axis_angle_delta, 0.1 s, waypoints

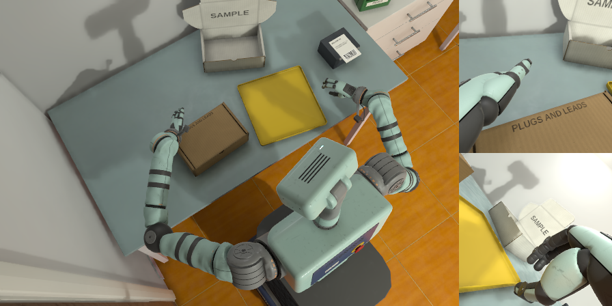R 446 -413 867, 59 14 -80, 73 34 60, 27, tips 13 20 104, 17 59 105, 4 59 105. L 610 96 899, -17 -71 -68, -97 1 23, 24, tips 47 -87 63, 22 -118 85, 3 -129 85. Base. Camera 23 306 2256, 29 -18 -94, -58 -82 -2

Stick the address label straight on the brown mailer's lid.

right position: 0.4 -5.1 -0.3; rotation: 0.29 -0.52 -0.81 8.4; gripper: 2.8; thumb: 0.0 0.0 0.0; index: 0.0 0.1 0.0; middle: 0.0 0.0 0.0
left position: 0.0 0.1 0.0; rotation: 0.58 0.58 0.57 0.6; gripper: 2.3; thumb: 0.0 0.0 0.0; index: 0.1 -0.2 -0.3; middle: 0.0 0.0 0.1
base: 0.0 0.0 0.0
